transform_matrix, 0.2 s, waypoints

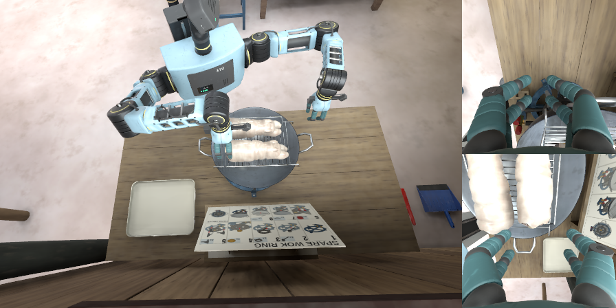R 434 -64 1134, 1 1 -100, 94 -35 1, 83, tips 18 -50 131, 19 50 132, -19 50 131, -19 -50 131. L 402 349 1006, 0 0 -100, 93 -36 0, 22, tips 19 19 131, 19 -19 131, -19 -19 131, -19 19 131. Base. Camera 739 -120 1831, -35 8 -93, 37 93 -5
right matrix: 0.348 0.937 0.010 0.434 0.937 -0.348 0.007 -0.064 0.010 0.007 -1.000 1.134; gripper: 0.083; thumb: 0.018 -0.050 0.131; index: 0.019 0.050 0.132; middle: -0.019 0.050 0.131; ring: -0.019 -0.050 0.131
left matrix: 0.358 0.934 0.001 0.402 0.934 -0.358 -0.001 0.349 -0.001 0.002 -1.000 1.006; gripper: 0.022; thumb: 0.019 0.019 0.131; index: 0.019 -0.019 0.131; middle: -0.019 -0.019 0.131; ring: -0.019 0.019 0.131
base: 0.000 0.000 0.000

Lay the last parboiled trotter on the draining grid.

right matrix: 0.349 0.937 0.005 0.432 0.937 -0.349 0.002 -0.070 0.003 0.004 -1.000 1.135; middle: -0.019 0.049 0.131
left matrix: 0.358 0.934 0.001 0.402 0.934 -0.358 0.000 0.349 0.001 0.001 -1.000 1.006; ring: -0.019 0.018 0.131
